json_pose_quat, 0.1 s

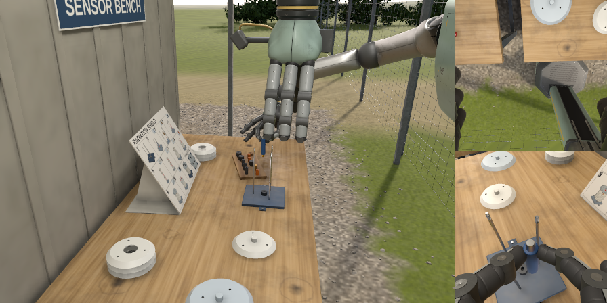R 595 -307 212, 20 82 -54, 97 -24 1, 7, tips 0 -13 144, 23 81 144, 0 12 146, -23 78 145. L 448 352 496, 0 0 -100, 0 -100 0, 126, tips 0 76 145, 23 -74 147, 0 -74 147, -23 -74 147. Base. Camera 397 915 660, 25 -89 -38, -96 -27 0
{"right": {"position": [0.595, -0.307, 0.212], "rotation": [0.293, -0.689, -0.544, -0.379], "gripper": 0.007, "thumb": [0.000, -0.013, 0.144], "index": [0.023, 0.081, 0.144], "middle": [0.000, 0.012, 0.146], "ring": [-0.023, 0.078, 0.145]}, "left": {"position": [0.448, 0.352, 0.496], "rotation": [0.002, 1.000, -0.001, -0.001], "gripper": 0.126, "thumb": [0.000, 0.076, 0.145], "index": [0.023, -0.074, 0.147], "middle": [0.000, -0.074, 0.147], "ring": [-0.023, -0.074, 0.147]}, "base": [0.000, 0.000, 0.000]}

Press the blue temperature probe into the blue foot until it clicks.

{"right": {"position": [0.584, -0.274, 0.223], "rotation": [0.316, -0.655, -0.585, -0.360], "gripper": 0.000, "thumb": [0.000, 0.009, 0.133], "index": [0.023, 0.080, 0.144], "middle": [0.000, -0.022, 0.125]}}
